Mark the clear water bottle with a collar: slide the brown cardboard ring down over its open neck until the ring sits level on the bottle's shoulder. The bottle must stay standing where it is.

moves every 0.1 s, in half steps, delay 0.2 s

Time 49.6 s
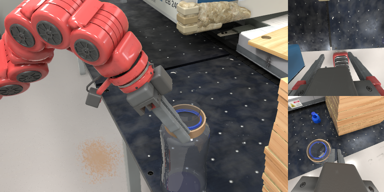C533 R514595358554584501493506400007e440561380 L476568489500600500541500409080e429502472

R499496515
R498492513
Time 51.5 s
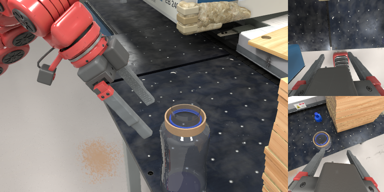C533 R498581356555583501493506400074e434547390 L476568489500600500541500409080e429503472

R496496501
hold
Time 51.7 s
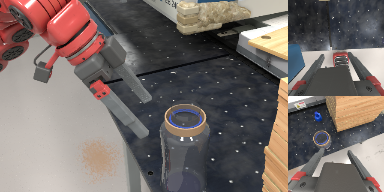C533 R496581356554584501493506400080e434545390 L476568489500600500541500409080e429502472

hold
hold
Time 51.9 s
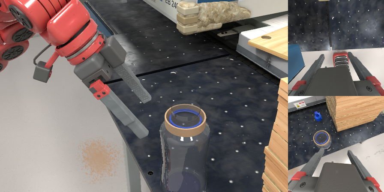C533 R496581356554584501493506400080e434545390 L476568489500600500541500409080e429503472

hold
hold
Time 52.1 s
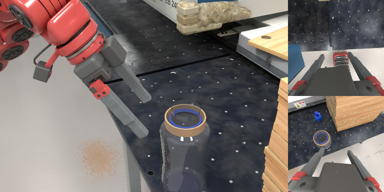C533 R496581356554584501493506400080e434545390 L476568489500600500541500409080e429503472

hold
hold
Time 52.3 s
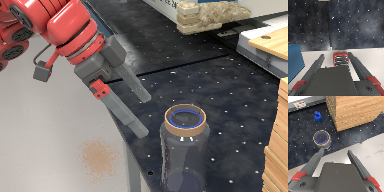C533 R496581356554584501493506400080e434545390 L476568489500600500541500409080e429503472

hold
hold
